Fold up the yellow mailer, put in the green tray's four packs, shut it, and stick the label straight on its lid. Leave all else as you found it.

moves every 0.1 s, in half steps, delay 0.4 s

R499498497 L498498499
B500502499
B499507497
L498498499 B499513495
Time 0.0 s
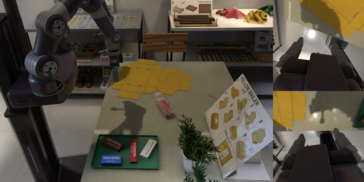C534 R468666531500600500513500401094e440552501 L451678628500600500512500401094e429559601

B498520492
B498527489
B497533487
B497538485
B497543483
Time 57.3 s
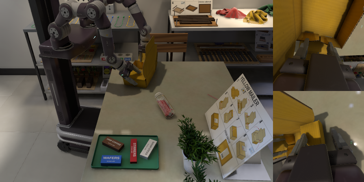C534 R498698577567573516472544415072e443588573 L511701638501600500405501530060e473588657

R500502507497500501500
R500512500492500502500
R500524500485500505495
R497528501481500507500
R496528500479500508492
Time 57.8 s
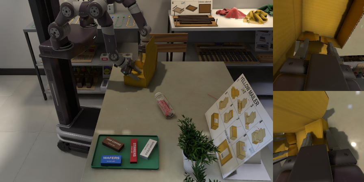C534 R499698583566574514472541413047e445588580 L511701638501600500405501530060e473588657

R497530498479500508500
R498532496479500508495
R499532495480500506500
R497528493480500506485
R494520487479500508500 L496512502501500503500
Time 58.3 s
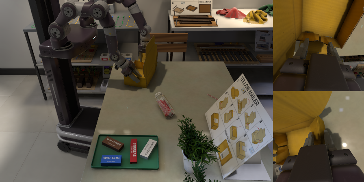C534 R499704583562578502470526408035e447591585 L511701638501600500405501530060e473588657

R493516484479500508500
R493516484485502505500
R494512487493502503482
hold
R494508491
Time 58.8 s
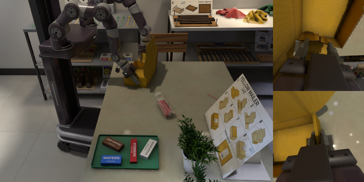C534 R499710582557581486470505405018e450596591 L511701638501600499405501530060e473588657

hold
hold
R496508495503504499508
R497512501505506499500
R497516501503504499508
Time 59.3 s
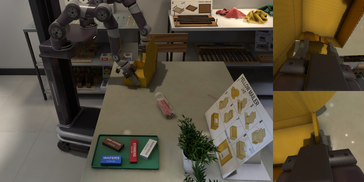C534 R499711581556581482469500405013e451597593 L511701638501600499405501530060e473588657

R496522500502502501508
R497526498500502500508
R497526498
R498526499
R498522499500500496500
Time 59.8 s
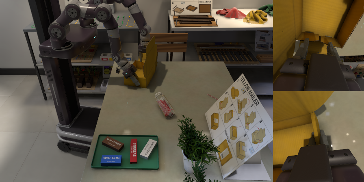C534 R499712581556581483467502406015e451597593 L511701638501600500405501530060e473588657

hold
hold
R501522498
hold
R501522498499500495509
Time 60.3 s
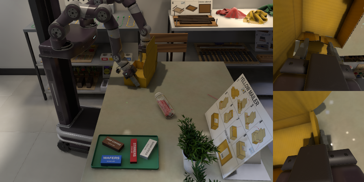C534 R499713581553583483466502406014e451598593 L511701638501600500405501530060e473588657

hold
hold
hold
R501516498
R501512498
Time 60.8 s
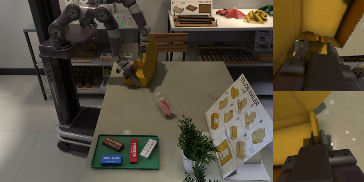C534 R498713581553583483466502406015e451598593 L511701638501600499405501530060e473588657

R501510498
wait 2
R505506499495500485500
R508502498494500480500
R507508497494500482500
R504516498
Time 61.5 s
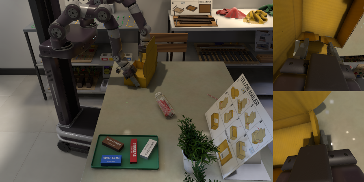C534 R498713581553583483466502406015e451598593 L511701638501600499405501530060e473588657

R503522499
R503526499
hold
hold
hold
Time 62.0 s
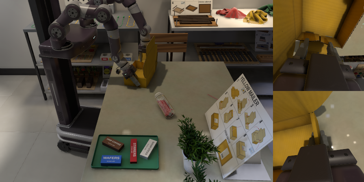C534 R499712581558579481466503406015e451599593 L511701638501600499405501530060e473588657

R501512498499500495500
R498500499499500497500
R498494499497496498500
R500492500495494497500
R500492500
R500494500498498496500
R500500500
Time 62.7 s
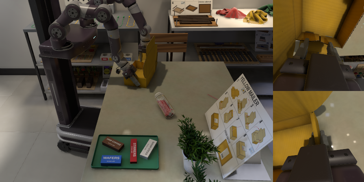C534 R499712581557580482466503406015e451598593 L511701638501600500405501530060e473588657

R500506500
R500512500
R500518500
R500522500
R500524500
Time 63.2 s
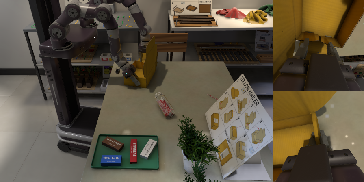C534 R499711581558579481469500405014e450598593 L511701638501600500405501530060e473588657

R500524500
R501524498
R501524498
hold
hold
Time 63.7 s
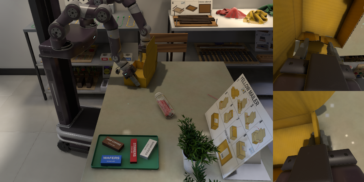C534 R499712581557580482469500405014e451598593 L511701638501600500405501530060e473588657

R503522499497500493510
R503522502497500493506
R504524505
hold
hold
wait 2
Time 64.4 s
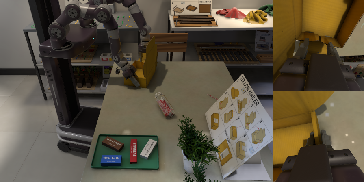C534 R499712581556581483469501405020e451598593 L511701638501600500405501530060e473588657

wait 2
R504514500495502492503
R503506499
R503496499
R503488499
R502490501
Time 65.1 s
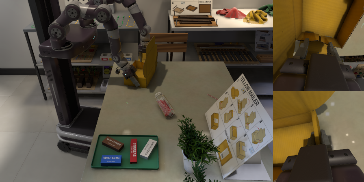C534 R499713581556581484470501405020e451598593 L511701638501600500405501530060e473588657

R502494501
hold
hold
hold
hold
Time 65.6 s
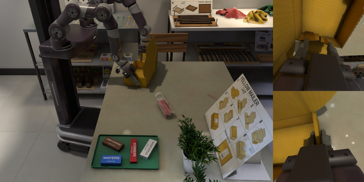C534 R499711582557580482470501405023e450597593 L511701638501600499405501530060e473588657

R501500498
hold
hold
hold
R501498498491500499500
R501494494482500499500
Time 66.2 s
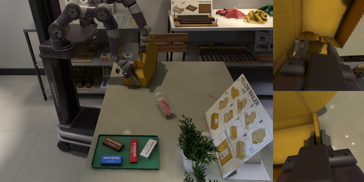C534 R499711581558579482469501405023e450597594 L511701638501600499405501530060e473588657

R501492494479500496500
R502494497479500496497
R502494497480498497500
R502494497480498497497
R501494498479500499500
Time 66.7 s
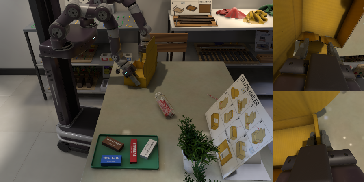C534 R500710581559578477469495405023e451598595 L511701638501600499405501530060e473588657

R503496499481500500500
R503498499487500499500
hold
hold
R502504497495502497508
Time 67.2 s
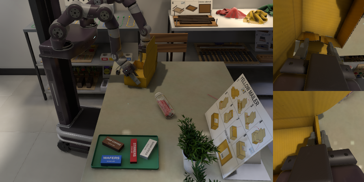C534 R500708580561571464471478407021e452599601 L511701638501600500405501530060e473588657

R500510496
R500514496494502499508
R500518496496502500500
R500524496498502499508
R499528497
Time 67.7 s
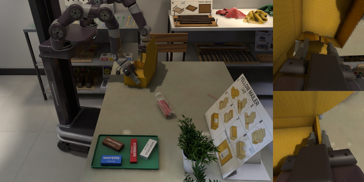C534 R500708580561570462471475408023e452600602 L511701638501600500405501530060e473588657

R499528497496500500508
R500530496
hold
R499526497498500496508
hold
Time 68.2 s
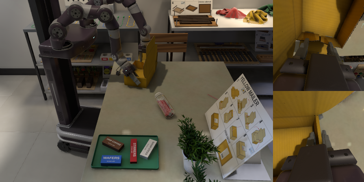C534 R500709579561569461471474408024e452601602 L511701638501600499405501530060e473588657

hold
R502524497
hold
hold
R500522493485498498500
